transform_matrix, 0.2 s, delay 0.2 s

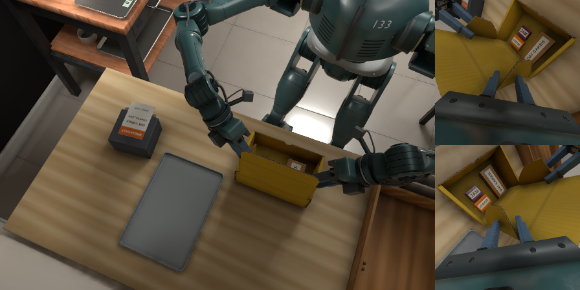R 558 -74 180, 10 65 -75, 24 72 66, 34. L 532 104 184, 30 -59 -75, -43 62 -66, 34. Base. Camera 881 61 1014, -34 -23 -91, -52 85 -2
right matrix: -0.967 0.235 0.102 0.558 0.243 0.718 0.653 -0.074 0.081 0.655 -0.751 0.180; gripper: 0.034
left matrix: -0.854 -0.427 0.299 0.532 -0.517 0.622 -0.588 0.104 0.065 -0.657 -0.751 0.184; gripper: 0.034
base: 0.000 0.000 0.000

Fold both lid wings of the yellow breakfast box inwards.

right matrix: -0.916 0.390 0.095 0.553 0.347 0.652 0.674 -0.073 0.201 0.650 -0.733 0.183; gripper: 0.065
left matrix: -0.776 -0.555 0.299 0.528 -0.602 0.511 -0.613 0.101 0.188 -0.656 -0.731 0.188; gripper: 0.065
